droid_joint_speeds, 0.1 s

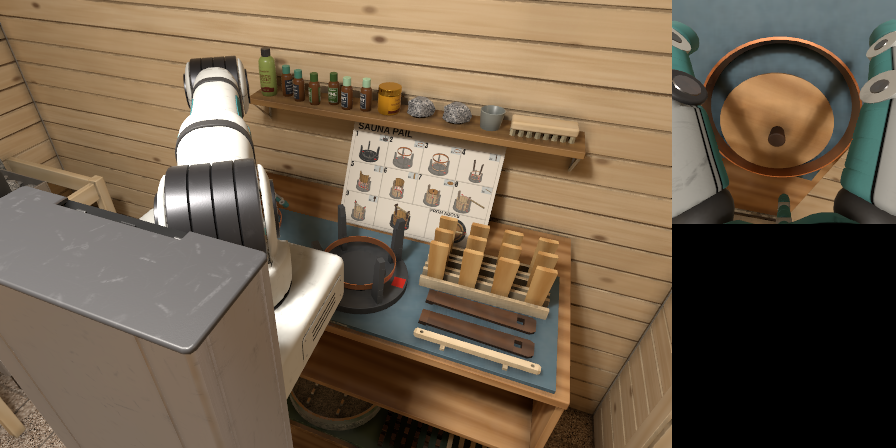R joints -34 81 52 0 47 -24, 621 383 40, 0 0 -100, 53 85 0, 158, tips 0 -117 127, 113 -37 129, 69 96 129, -70 96 129, -113 -36 129. Torso joints 817. Base. Camera -260 -272 819, 73 31 -61, 38 -92 -1

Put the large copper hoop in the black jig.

[0.00, 0.13, -0.09, 0.00, -0.03, 0.00, 0.00, 0.000, 0.045, 0.028, -0.043, 0.006, 0.033, -0.020, -0.034, 0.035, 0.029, -0.040, 0.029, 0.040, 0.009, 0.029, -0.001, 0.000, 0.000, 0.00]
